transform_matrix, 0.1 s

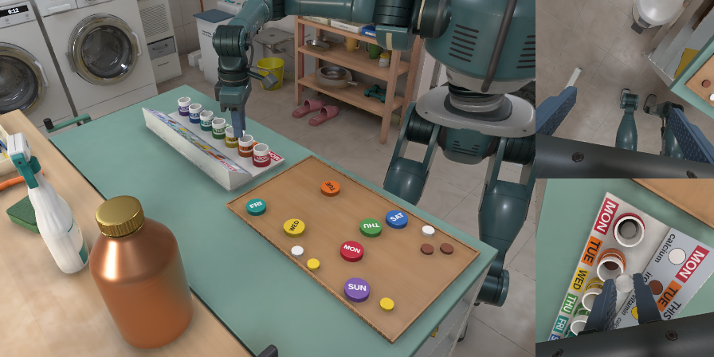R 344 -489 92, 0 -1 -100, 95 30 0, 22. L 446 242 235, 0 0 -100, 0 -100 0, 110. Base. Camera 1046 -31 596, -69 -38 -62, -45 89 -5
right matrix: -0.300 0.954 0.000 0.344 0.954 0.300 -0.006 -0.489 -0.006 -0.001 -1.000 0.092; gripper: 0.022
left matrix: 1.000 0.002 -0.001 0.446 0.002 -1.000 -0.001 0.242 -0.001 0.001 -1.000 0.235; gripper: 0.110
base: 0.000 0.000 0.000

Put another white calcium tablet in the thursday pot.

right matrix: -0.299 0.954 -0.004 0.309 0.954 0.299 -0.011 -0.548 -0.010 -0.007 -1.000 0.092; gripper: 0.020
